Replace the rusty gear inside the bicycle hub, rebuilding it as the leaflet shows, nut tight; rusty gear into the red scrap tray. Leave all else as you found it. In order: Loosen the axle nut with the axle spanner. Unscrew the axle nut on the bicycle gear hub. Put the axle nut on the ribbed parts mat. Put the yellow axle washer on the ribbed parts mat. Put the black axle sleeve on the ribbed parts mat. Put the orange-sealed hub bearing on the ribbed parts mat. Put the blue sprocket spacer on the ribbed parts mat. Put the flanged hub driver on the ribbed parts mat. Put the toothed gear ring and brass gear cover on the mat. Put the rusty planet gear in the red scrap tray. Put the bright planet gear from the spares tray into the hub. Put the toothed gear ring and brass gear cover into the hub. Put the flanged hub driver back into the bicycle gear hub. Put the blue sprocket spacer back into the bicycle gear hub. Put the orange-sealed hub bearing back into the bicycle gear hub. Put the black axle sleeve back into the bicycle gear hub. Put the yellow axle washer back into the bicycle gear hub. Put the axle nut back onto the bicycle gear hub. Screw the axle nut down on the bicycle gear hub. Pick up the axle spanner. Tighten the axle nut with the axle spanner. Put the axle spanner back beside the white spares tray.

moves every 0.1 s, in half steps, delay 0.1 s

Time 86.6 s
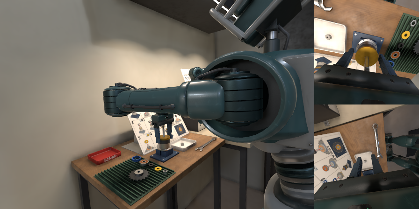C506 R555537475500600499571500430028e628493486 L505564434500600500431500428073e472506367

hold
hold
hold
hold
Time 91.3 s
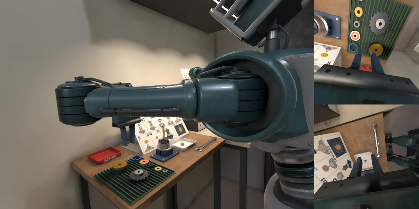C506 R555537475500600499571500430028e628493486 L471554408500600500431500427027e461503332

L586452553
L590460555
L591466556
L593474558e529478581
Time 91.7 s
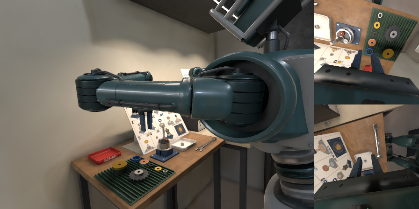C506 R555537475500600500571500430028e628493486 L489544419500600500431500427027e464498347

L591482556e535478581
L573494543
L548504529
L524508516
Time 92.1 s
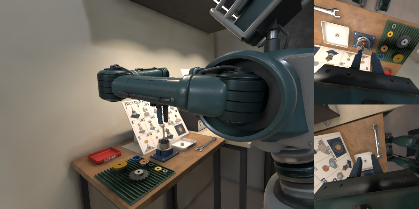C506 R555537475500600499571500430028e628493486 L506541430499600500431500427027e470494363

L508508506
hold
L500502500
hold
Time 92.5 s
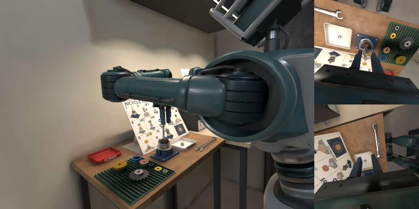C506 R555537475500600499571500430028e628493486 L508543431500600500431500427027e472495366

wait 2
L500520500
L500546500
L500574500
L500586500
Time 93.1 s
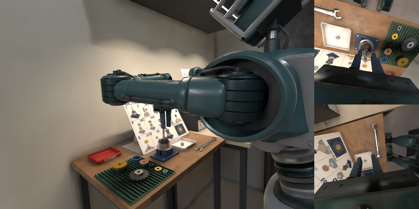C506 R555537475500600499571500430028e629493486 L508549431500600500431500427027e471497366

L500572500
L500546500
L500524500e500504503
L500512500
